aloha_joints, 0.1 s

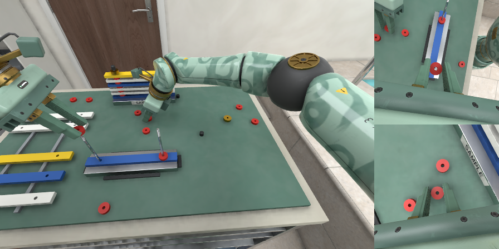R joints 104 -2 -109 57 -82 58 -39, 601 109 29, 13 45 -88, 97 -25 1, 25. L joints 110 69 -83 120 -89 92 -65, 418 211 176, 0 -50 -87, -100 0 -1, 24. Torso joints 268. Base. Head -4 46. Camera 175 -5 423, 69 -5 -73, -7 -100 0
[1.920, 1.197, -1.454, 2.097, -1.550, 1.613, -1.134, 0.22, 1.814, -0.028, -1.896, 1.002, -1.427, 1.016, -0.688, 0.23, 0.268, 0.000, 0.000, 0.000, -0.067, 0.811]

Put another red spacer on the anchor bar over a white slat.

[1.901, 1.199, -1.460, 2.103, -1.558, 1.590, -1.130, 0.17, 1.812, -0.029, -1.896, 0.998, -1.426, 1.016, -0.691, 0.10, 0.268, 0.000, 0.000, 0.000, -0.068, 0.811]
